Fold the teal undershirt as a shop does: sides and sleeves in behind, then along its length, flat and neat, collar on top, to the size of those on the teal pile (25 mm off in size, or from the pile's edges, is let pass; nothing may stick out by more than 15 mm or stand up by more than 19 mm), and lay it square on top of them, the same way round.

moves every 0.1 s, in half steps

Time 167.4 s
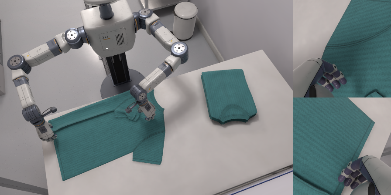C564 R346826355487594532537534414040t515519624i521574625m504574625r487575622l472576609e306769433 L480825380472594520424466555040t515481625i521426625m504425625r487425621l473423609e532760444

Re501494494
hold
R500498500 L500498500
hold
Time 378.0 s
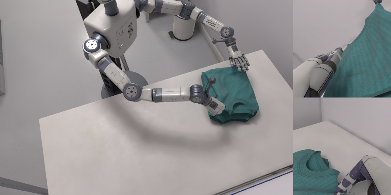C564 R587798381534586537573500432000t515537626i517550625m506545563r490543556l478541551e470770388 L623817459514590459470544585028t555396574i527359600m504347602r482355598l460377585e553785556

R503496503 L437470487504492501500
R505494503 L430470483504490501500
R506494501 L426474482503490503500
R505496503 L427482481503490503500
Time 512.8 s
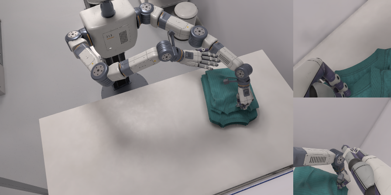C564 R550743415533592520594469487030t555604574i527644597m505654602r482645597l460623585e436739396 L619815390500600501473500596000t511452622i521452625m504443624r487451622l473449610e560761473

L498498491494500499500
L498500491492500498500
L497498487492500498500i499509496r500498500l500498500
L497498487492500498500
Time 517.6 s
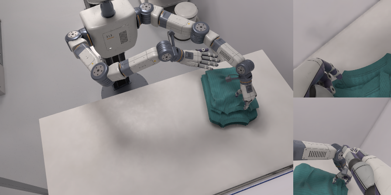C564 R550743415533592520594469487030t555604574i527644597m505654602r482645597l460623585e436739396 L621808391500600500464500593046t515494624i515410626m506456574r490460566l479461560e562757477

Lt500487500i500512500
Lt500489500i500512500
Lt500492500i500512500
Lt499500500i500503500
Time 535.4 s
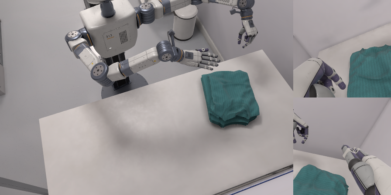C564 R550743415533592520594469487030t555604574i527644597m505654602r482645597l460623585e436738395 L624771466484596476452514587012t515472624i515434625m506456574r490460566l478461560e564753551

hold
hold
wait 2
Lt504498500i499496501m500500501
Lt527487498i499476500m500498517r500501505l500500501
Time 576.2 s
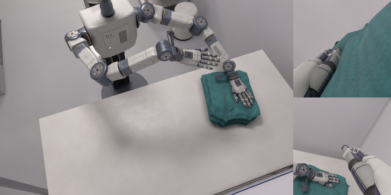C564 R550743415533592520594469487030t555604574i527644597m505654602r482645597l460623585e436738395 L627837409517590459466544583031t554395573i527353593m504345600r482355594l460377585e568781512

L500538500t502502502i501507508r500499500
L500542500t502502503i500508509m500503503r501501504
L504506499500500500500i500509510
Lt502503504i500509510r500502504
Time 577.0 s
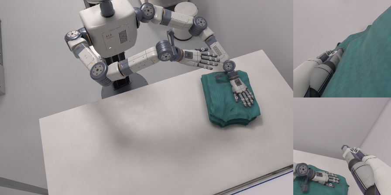C564 R550743415533592520594469487030t555604574i527644597m505654602r482645597l460623585e436738395 L628836408517589457466546582030t556397576i528357597m505347603r482355597l460377585e567782512

Lm500500499
L500510500t499500500i499506506
L500502500m500500499
L502490500t499499499m499501499
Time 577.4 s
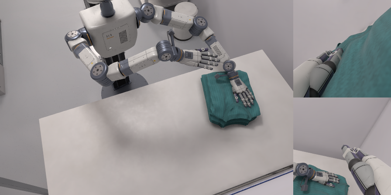C564 R550743415533592520594469487030t555604574i527644597m505654602r482645597l460623585e436738395 L627835408517589457466546582029t556397576i527358598m505349605r482355597l460377585e568781513

L501476502i499505505m500500498
L501464502i499503503m500500498
L500458500i499501501m500495494
L500460500i500497497
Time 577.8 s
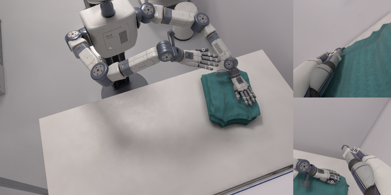C564 R550743415533592520594469487030t555604574i527644597m505654602r482645597l460623585e436738395 L628829408517589459466545583025t555396575i526362603m504351608r482355597l460377585e569775514

L500466500i501495495m500495494
L502476500i501495495m500501500
Lm500501500
Lm500497495
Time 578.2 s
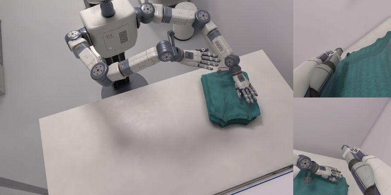C564 R550743415533592520594469487030t555604574i527644597m505654602r482645597l460623585e436738395 L628823408517590459466544583027t555396575i527357597m504352609r482355597l460377585e570771515

L500500500
hold
L500500502
L500500510
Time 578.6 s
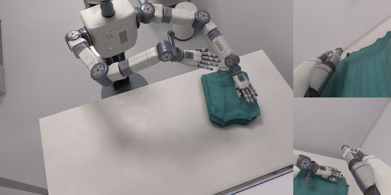C564 R550743415533592520594469487030t555604574i527644597m505654602r482645597l460623585e436738395 L628823408517590459466544583028t555396575i527356597m504350606r482355597l460377585e570771515

L497502520
L497504530502500500500m500501500
L497506540m500497496e503488531
L497508547502502500500
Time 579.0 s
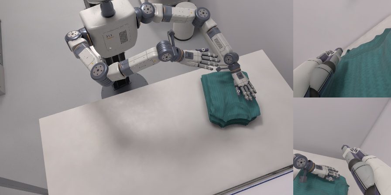C564 R550743415533592520594469487030t555604574i527644597m505654602r482645597l460623585e436738395 L627824415517590460466544583027t555396575i527356597m504352608r482355597l460377585e570769521

L497508547
L496508544501500502500
L498504536
L498504526502500500500
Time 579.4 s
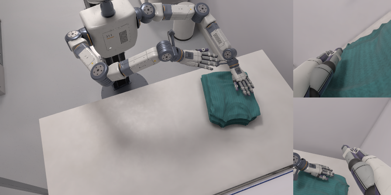C564 R550743415533592520594469487030t555604574i527644597m505654602r482645597l460623585e436738395 L626825423516590460466543584028t555396575i527356597m504350606r482355597l460377585e569769529

L498502516
hold
hold
hold
L500502500
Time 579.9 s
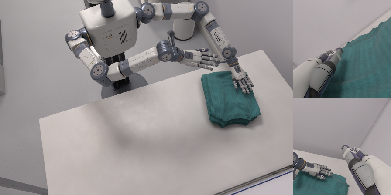C564 R550743415533592520594469487030t555604574i527644597m505654602r482645597l460623585e436738395 L626826426516591461466542584028t555396575i527356597m504350606r482355597l460377585e569768531

L500508500
L500512500
L500512500
L500512500
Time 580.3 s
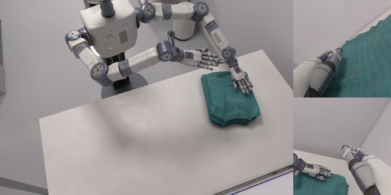C564 R550743415533592520594469487030t555604574i527644597m505654602r482645597l460623585e436738395 L626828426516591461466542584028t555396575i527356597m504350606r482355597l460377585e569769531

L500512500
L500512500
L502510500499500498500
L500510500
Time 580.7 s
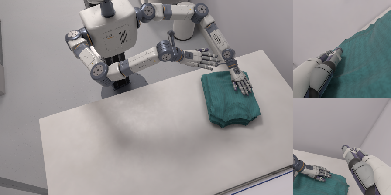C564 R550743415533592520594469487030t555604574i527644597m505654602r482645597l460623585e436738395 L626830426516591461466542584028t555396575i527356597m504350606r482355597l460377585e569771530

L498514500
L498512500
L498512500
L498510500
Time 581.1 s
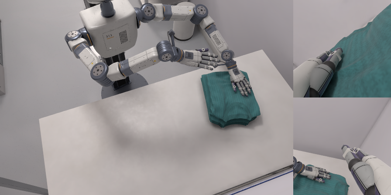C564 R550743415533592520594469487030t555604574i527644597m505654602r482645597l460623585e436738395 L626833426517590460466543584028t555396575i527356597m504350606r482355597l460377585e568773530

L498512500
L498512500m500500499
L498512500m500496495
L496514501m501499498
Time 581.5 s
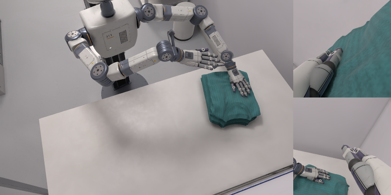C564 R550743415533592520594469487030t555604574i527644597m505654602r482645597l460623585e436738395 L626834426517590460466544583028t555396575i527356597m504350606r482355597l460377585e568775530

L498516500m501496493
L498516500i500501501m501499496
L498520500m501499496
L498520500i500503503m501499496
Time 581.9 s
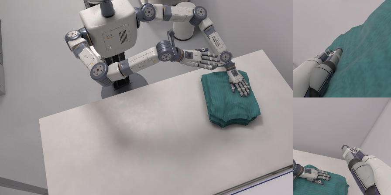C564 R550743415533592520594469487030t555604574i527644597m505654602r482645597l460623585e436738395 L625836426517590459466544583031t555396575i527354594m504345600r482355597l460377585e568776530

L500522500r500500501
L500524500t501500500i500505505m501499498
L498528501i500505506m501499499
L498530501i500506507r500502502
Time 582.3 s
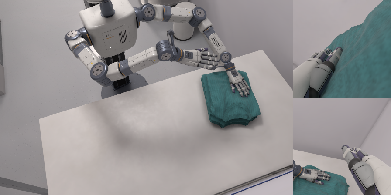C564 R550743415533592520594469487030t555604574i527644597m505654602r482645597l460623585e436738395 L625837426518589458466545582032t556396574i527353592m504343595r482353596l460377585e567778529

L500534500t501501501i500507508m501501502
L500538500i501508509m501502503r501502502l500501500
L500542502i501509510m501503504r501503503
L504506499502500500500t500501502i500509510m500503505
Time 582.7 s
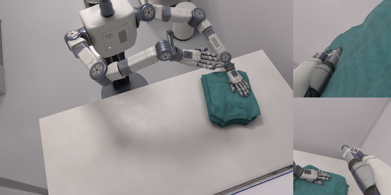C564 R549743416533592520594469487030t555604574i527644597m505654602r482645597l460623585e436738395 L625837426518589457466546582032t556395573i527354593m505343596r482354596l460377585e567780529

L504504499502500500500i500510511m500505507
Li500509510m500506508r501502503l499501501
L500512500t501501501m499503505l500500501
Lm499502503r500501501
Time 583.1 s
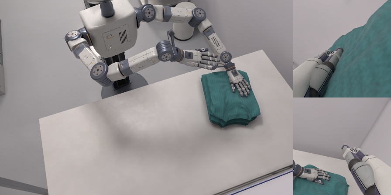C564 R550743415533592520594469487030t555604574i527644597m505654602r482645597l460623585e436738395 L626836425518588456466548581029t556397575i528357597m505347602r483356598l460378585e567780530

Lt501501500l500499500
Lt499500500i499506507
Lt499500499m499503502r499499499
Lt499499499i499505505
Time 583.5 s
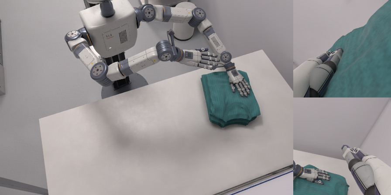C564 R550743415533592520594469487030t555604574i527644597m505654602r482645597l460623585e436738395 L626836425519588456466548581029t556397575i527358599m505349605r483357599l460377585e567780530

L500516502m499502501r500499499
L501508502m499502500
L501496502i499504504m500498495
L501482502i499503503m500499496
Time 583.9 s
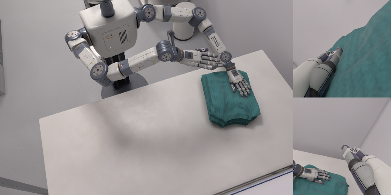C564 R550743415533592520594469487030t555604574i527644597m505654602r482645597l460623585e436738395 L626835425518588457466547581027t555396574i527359599m504349604r483355598l460377585e567778530

L501468502m500497495
L502460500i500501501m500500501
L502458500i500498498
L500464500i501496496m500502503
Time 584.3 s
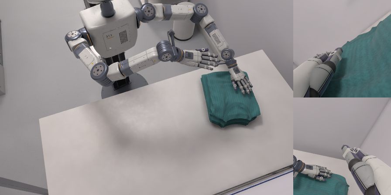C564 R550743415533592520594469487030t555604574i527644597m505654602r482645597l460623585e436738395 L626829425518589458466546582027t555396574i526361602m504347601r483355598l460377585e569771531

L500472500i501496496m500499500
L500484500
hold
hold
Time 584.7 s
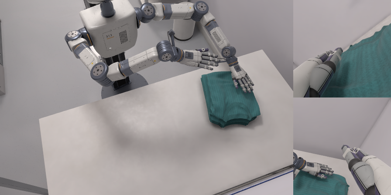C564 R550743415533592520594469487030t555604574i527644597m505654602r482645597l460623585e436738395 L626823425518589458466546582030t555396574i527356597m504347602r483355598l460377585e569769532

hold
L500500508
L499498520
L500494533502500500500
L502494544503502503500
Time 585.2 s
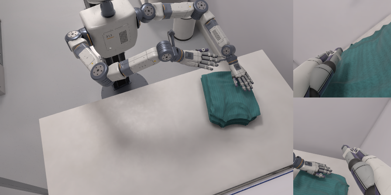C564 R550743415533592520594469487030t555604574i527644597m505654602r482645597l460623585e436738395 L626823430518589459466545582030t555396574i527356597m504347602r483355598l460377585e568768536

L502496554503502503500
L502500560
L502502562502500500500
L502506560
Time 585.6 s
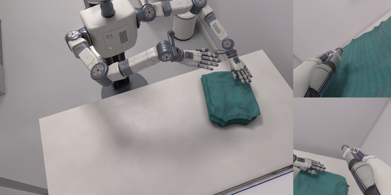C564 R550743415533592520594469487030t555604574i527644597m505654602r482645597l460623585e436738395 L626823440517590460466543583030t555396574i527356597m504347602r483355598l460377585e566764544

L504512554501502502500
L503516546
L502514533
L501512523
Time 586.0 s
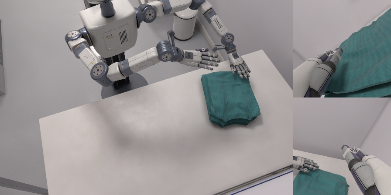C564 R550743415533592520594469487030t555604574i527644597m505654602r482645597l460623585e436738395 L627825452515591461466542584030t555396574i527356597m504347602r483355598l460377585e565760549

L499508514
hold
L500500502
hold
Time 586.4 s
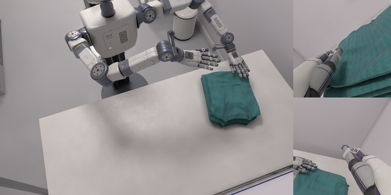C564 R550743415533592520594469487030t555604574i527644597m505654602r482645597l460623585e436738395 L627826454515591461466542584030t555396574i527356597m504347602r483355598l460377585e564760550

hold
hold
L500502500
L500506500500500500500
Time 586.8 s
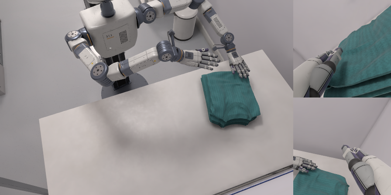C564 R550743415533592520594469487030t555604574i527644597m505654602r482645597l460623585e436738395 L626826454515591461466542584030t555396574i527356597m504347602r483355598l460377585e564760550

L498510501
L498512501
L499512504
L499512504500498498500
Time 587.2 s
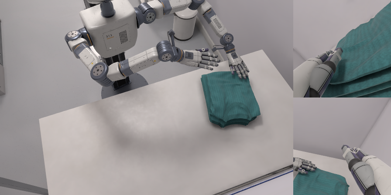C564 R550743415533592520594469487030t555604574i527644597m505654602r482645597l460623585e436738395 L626829454515591461466542584030t555396574i527356597m504347602r483355598l460377585e564762550

L500512502
L500512502
L500510502
L497512503
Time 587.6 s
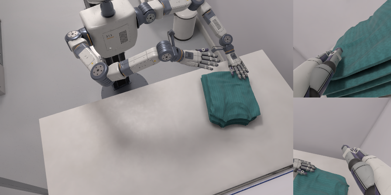C564 R550743415533592520594469487030t555604574i527644597m505654602r482645597l460623585e436738395 L626831455516591461466542584030t555396574i527356597m504347602r483355598l460377585e564764550

L497510505
L497510505
L497510505
L499510506500498500500
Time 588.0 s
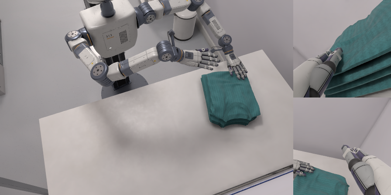C564 R550743415533592520594469487030t555604574i527644597m505654602r482645597l460623585e436738395 L625833456516591461466542584030t555396574i527356597m504347602r483355598l460377585e563766551

L499510506
L497510505
L497512505
L497514503
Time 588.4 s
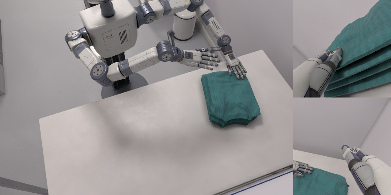C564 R550743415533592520594469487030t555604574i527644597m505654602r482645597l460623585e436738395 L625835457517591461465542584031t555396574i527356596m504346601r483355597l460377585e562767552

L500514502
L500516502i500502501m501502502r499500500e496520501
L498518501i500503502m501503503
L497520503i500504503m501504504l500500499
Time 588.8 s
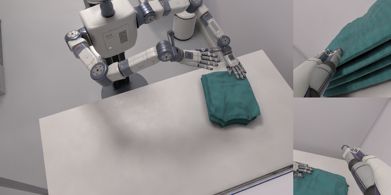C564 R550743415533592520594469487030t555604574i527644597m505654602r482645597l460623585e436738395 L625836456517590460465543583032t555396574i527354593m504344599r482354596l460377585e562771552

L499522504i500504505m501505505r500502502l500500499
L499526504i500505506m501505506r500502503l500500499
L497528505m501506507r500503503l500501499e499516498
L497530505i499506508m501507509r500504504l500501499e496516499
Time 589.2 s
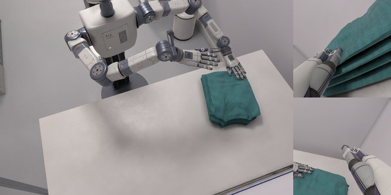C564 R550743415533592520594469487030t555604574i527644597m505654602r482645597l460623585e436738395 L625837456518589459466545582032t555396574i527354593m505344598r482353595l460378587e561774552

L497534505i499507508r500504504l500500498
L497538505t500501502i499508509m500508510r500504505l500499496
L495542505i499508510m500509511l500498495
L495546505i499509510m500510511r500505506l500497492
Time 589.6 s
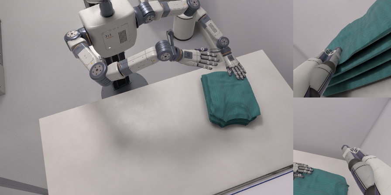C564 R549743415533592520594469487030t555604574i527644597m505654602r482645597l460623585e436738395 L625838456519588457466547582032t555395573i527354593m504343598r482353595l460377585e559778553

L506506499500500500500i499510511m500511512l500497495
Lt501502503i500511511r501506507l499496493
L502512499i499509509m500509509l500501504
L500514502i499507507l500503507
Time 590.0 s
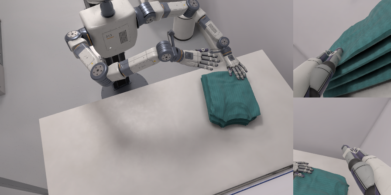C564 R550743415533592520594469487030t555604574i527644597m505654602r482645597l460623585e436738395 L626837455521586454467550580029t556397575i528358598m505348604r483357600l459373577e558780553

Lr500501502
Li499505506m500506506r500501501
Lm500505505r499500500
Li498505505m499505505r499500500
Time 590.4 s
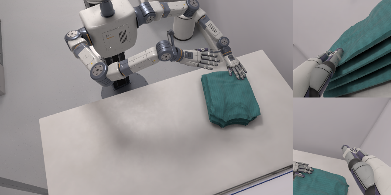C564 R550743415533592520594469487030t555604574i527644597m505654602r482645597l460623585e436738395 L626836455521587454467550580029t556397576i527358599m505349604r483358601l460377585e559780553

Lt500499499i498504504m499504504r499499498
Lr500498497
Lt499499499m499504504r500499498
Lt501500500i498504504m499504504r500498497
Lt501500500r500498496
Li498503503m499503503r500498496
Lt501500500r500498496
Lt499500500r500497494
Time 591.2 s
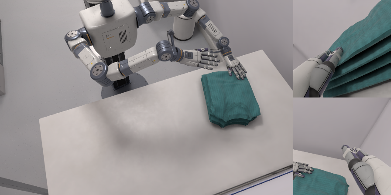C564 R550743415533592520594469487030t555604574i527644597m505654602r482645597l460623585e436738395 L626837455520587455467550580029t557396574i527357597m504347602r482355598l460377585e559780553

Lr500496493
Lt497499500r500496491
Lr500495490
Lt497499500i499504504r500498494
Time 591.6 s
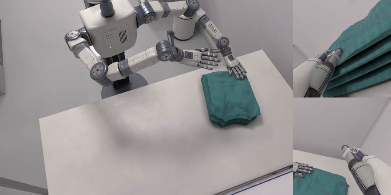C564 R550743415533592520594469487030t555604574i527644597m505654602r482645597l460623585e436738395 L626837455520587455467550580029t555396574i526356597m504347602r482351591l460377585e559780553

Lt500501500r500503505
Lt501501500r500505509
L501512502r500506510
L501504502i499504505m500504505r500502504
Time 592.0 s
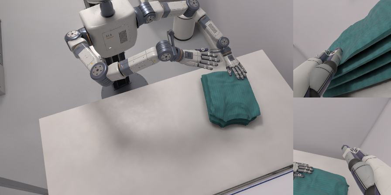C564 R550743415533592520594469487030t555604574i527644597m505654602r482645597l460623585e436738395 L626837455520587455467549580030t555396574i527356596m504346602r482354596l460377585e559780553

L501492502t500500501
L501480502r500501501
L500468502r500499499e506464508
L500460500r500499499e504468507
